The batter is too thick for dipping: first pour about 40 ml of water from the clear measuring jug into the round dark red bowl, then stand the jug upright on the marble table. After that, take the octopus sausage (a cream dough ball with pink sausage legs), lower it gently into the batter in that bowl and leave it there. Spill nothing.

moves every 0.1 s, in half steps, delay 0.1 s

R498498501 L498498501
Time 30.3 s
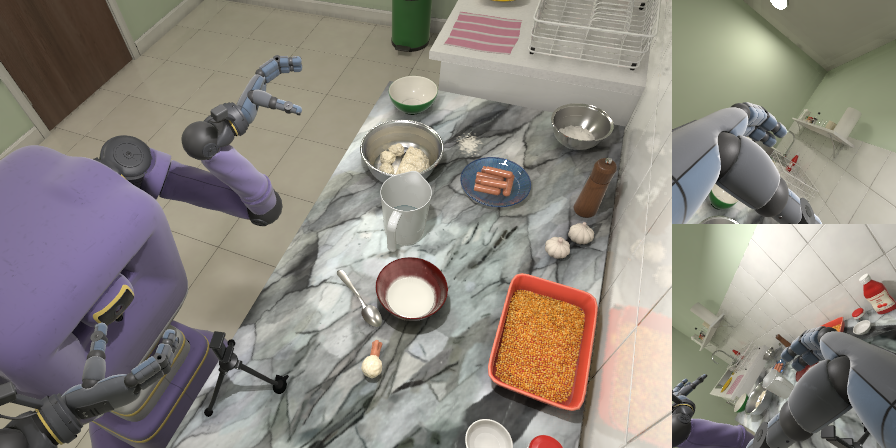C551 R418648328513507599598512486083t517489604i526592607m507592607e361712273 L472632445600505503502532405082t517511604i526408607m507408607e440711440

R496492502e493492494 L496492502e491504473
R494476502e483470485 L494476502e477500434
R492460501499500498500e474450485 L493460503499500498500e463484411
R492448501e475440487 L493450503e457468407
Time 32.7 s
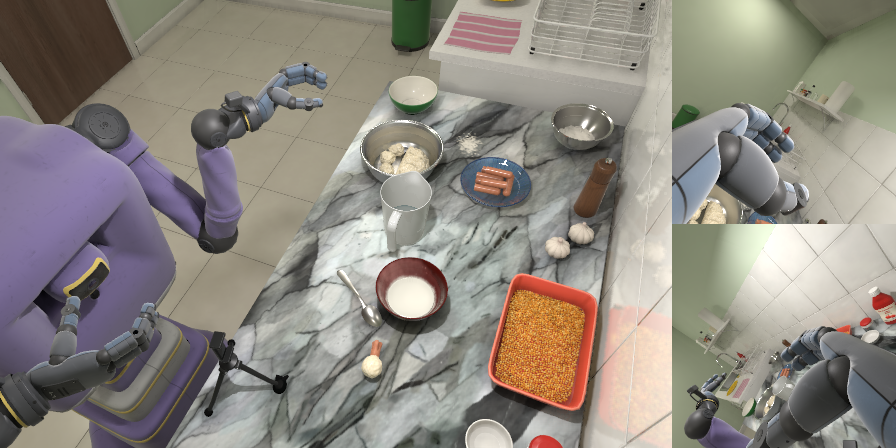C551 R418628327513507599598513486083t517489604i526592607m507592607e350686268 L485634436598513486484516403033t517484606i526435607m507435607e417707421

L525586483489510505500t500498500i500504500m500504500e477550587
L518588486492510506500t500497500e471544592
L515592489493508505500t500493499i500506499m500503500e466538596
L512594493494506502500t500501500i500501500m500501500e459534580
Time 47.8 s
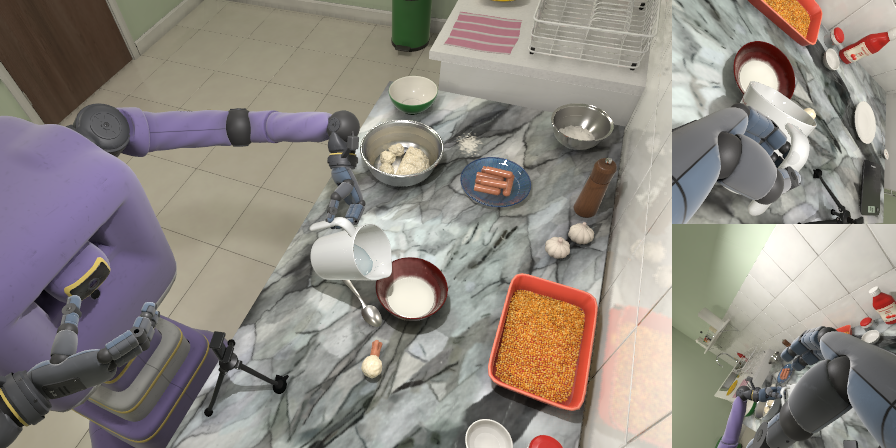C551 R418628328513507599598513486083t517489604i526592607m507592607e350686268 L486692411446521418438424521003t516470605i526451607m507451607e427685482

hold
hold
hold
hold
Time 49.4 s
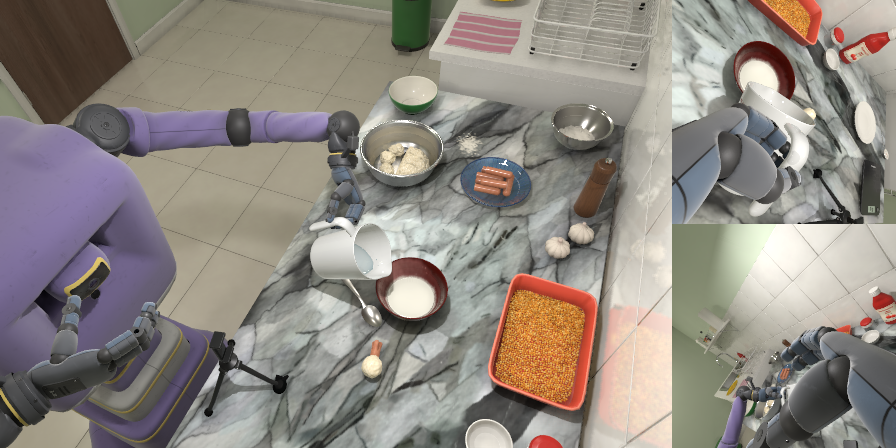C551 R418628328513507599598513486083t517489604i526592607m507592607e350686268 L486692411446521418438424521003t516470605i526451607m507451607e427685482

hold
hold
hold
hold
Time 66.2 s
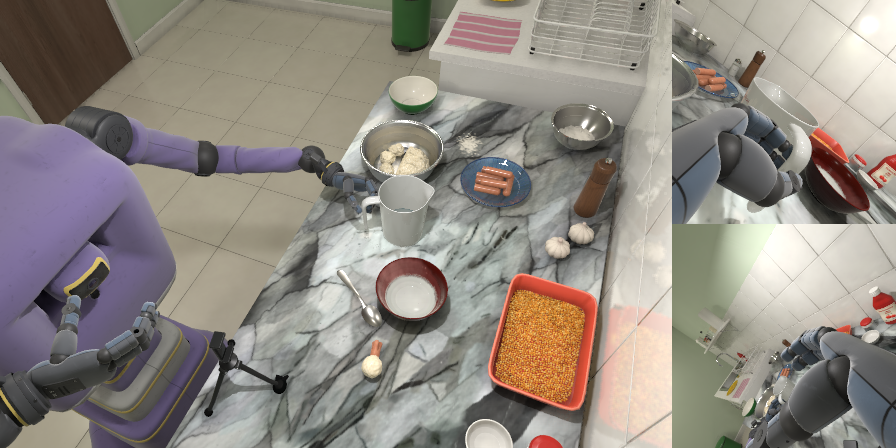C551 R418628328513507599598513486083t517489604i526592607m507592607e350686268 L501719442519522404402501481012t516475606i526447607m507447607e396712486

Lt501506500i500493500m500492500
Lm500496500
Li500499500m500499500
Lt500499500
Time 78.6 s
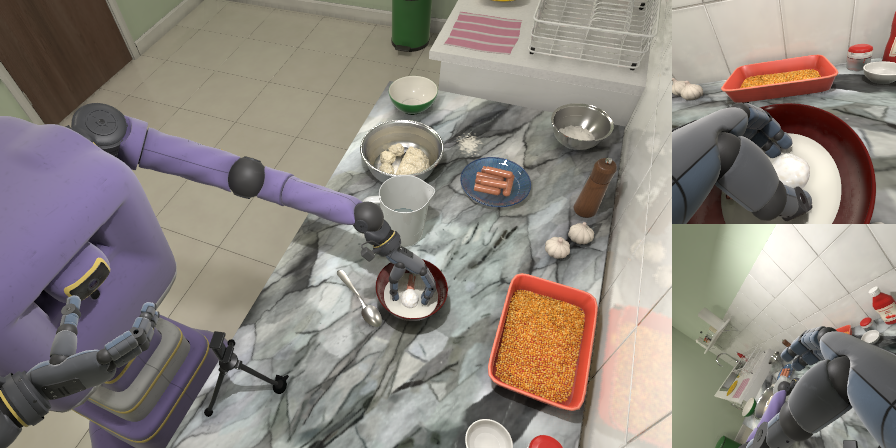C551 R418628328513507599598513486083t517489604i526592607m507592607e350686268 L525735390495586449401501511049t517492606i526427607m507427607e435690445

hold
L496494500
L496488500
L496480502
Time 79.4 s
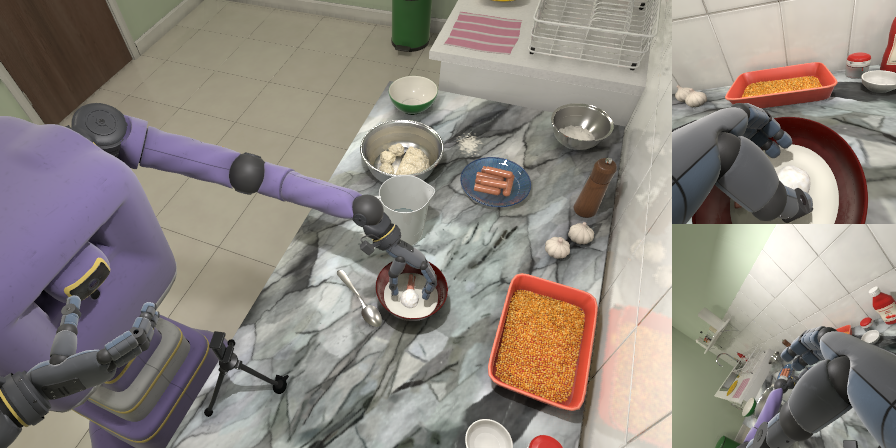C551 R418628328513507599598513486083t517489604i526592607m507592607e350686268 L525727390496586449401501511050t517493606i526427607m507427607e435689448

L490440517494500502500e505486533
L484436530490500502500
L481432543486500502500
L478434546484498502500
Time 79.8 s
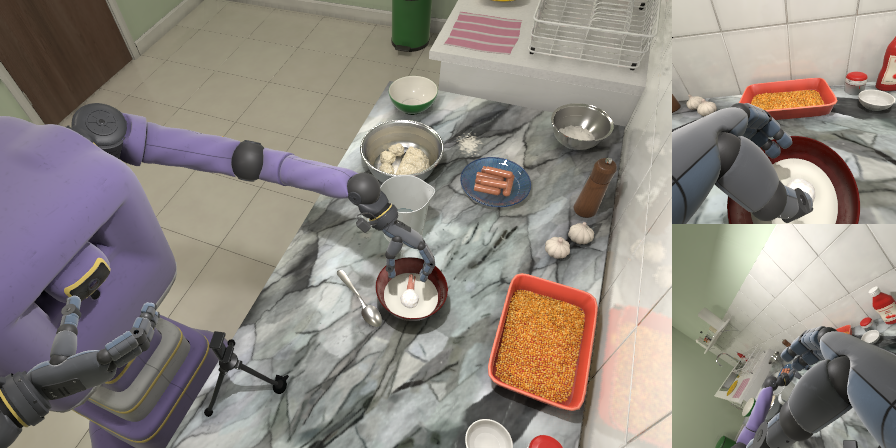C551 R418628328513507599598513486083t517489604i526592607m507592607e350686268 L522714396495582444401501511050t517493606i526427607m507427607e435688459

L478440546486498502500
L482454535488500503500
L488470522492500501500
L492482512496500500500
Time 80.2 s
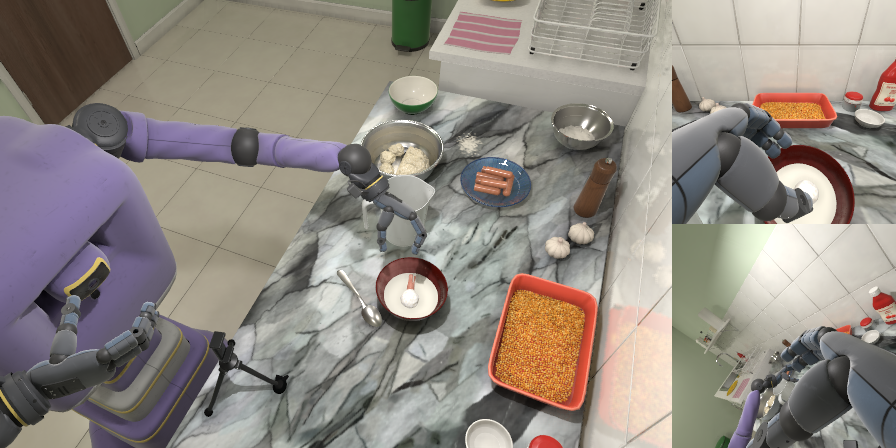C551 R418628328513507599598513486083t517489604i526592607m507592607e350686268 L519704403494577437400501510050t517493606i526427607m507427607e432687468

hold
L496496502
hold
hold
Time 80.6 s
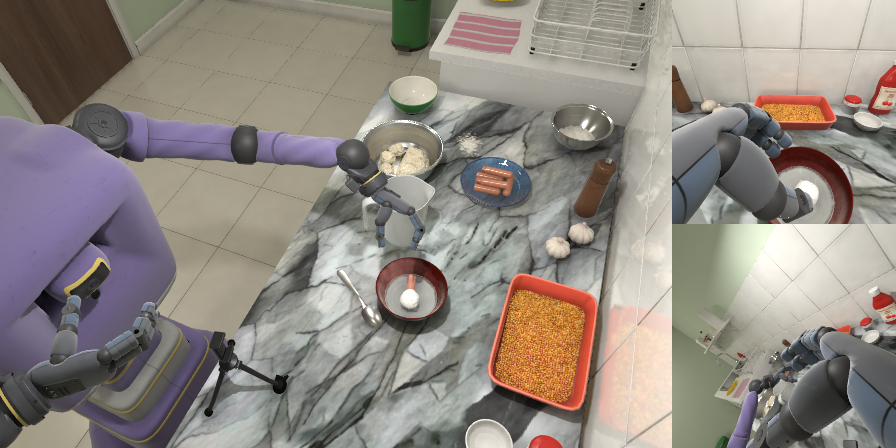C551 R418628328513507599598513486083t517489604i526592607m507592607e350686268 L518703404494577436400501510050t517493606i526427607m507427607e432687469

hold
hold
hold
hold
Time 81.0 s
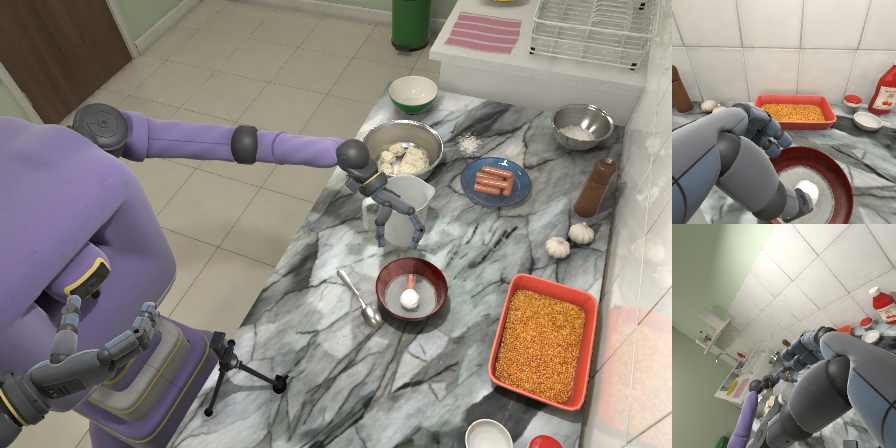C551 R418628328513507599598513486083t517489604i526592607m507592607e350686268 L518703404494577436400501510050t517493606i526427607m507427607e432687469

hold
hold
hold
hold
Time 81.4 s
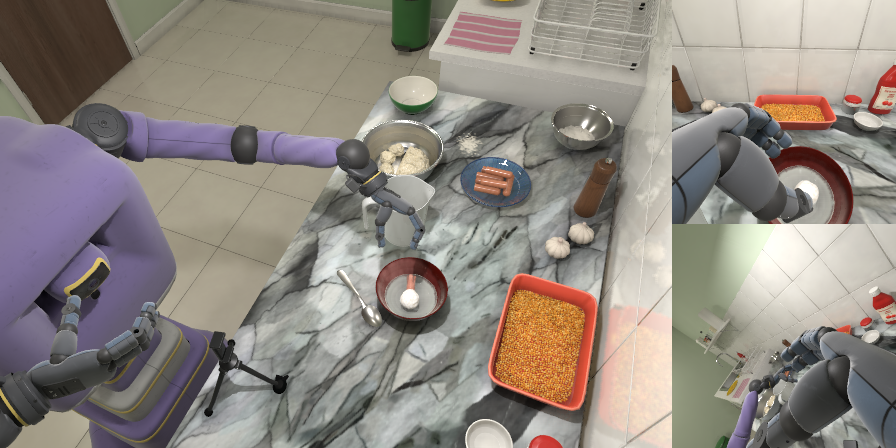C551 R418628328513507599598513486083t517489604i526592607m507592607e350686268 L518703404494577436400501510050t517493606i526427607m507427607e432687469

hold
hold
hold
hold
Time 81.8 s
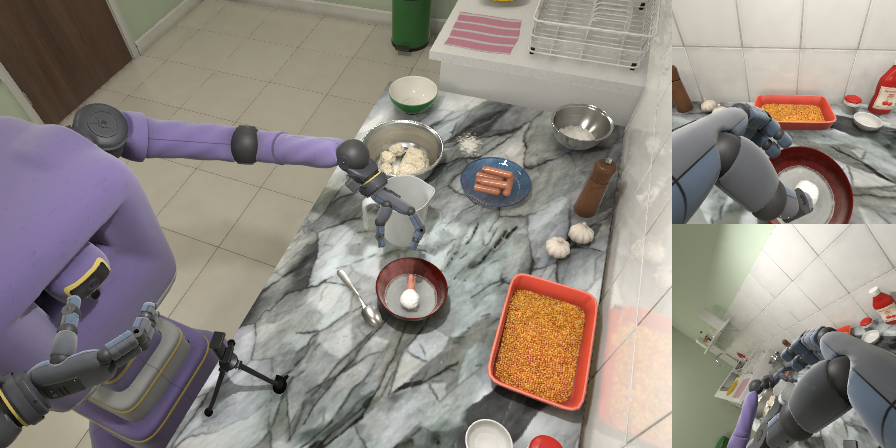C551 R418628328513507599598513486083t517489604i526592607m507592607e350686268 L518703404494577436400501510050t517493606i526427607m507427607e432687469

done
